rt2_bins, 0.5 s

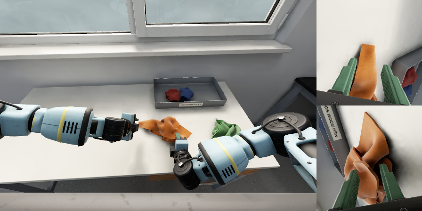R 446 -92 815, 86 1 -51, -51 0 -86, 34. L 509 116 843, 59 -18 -78, 77 -14 62, 41. Base. Head 0 48. Camera 155 0 1380, 67 0 -74, 0 -100 0

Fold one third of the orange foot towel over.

0 131 128 127 128 128 128 175 125 116 119 123 111 97 168 128 128 128 128 128
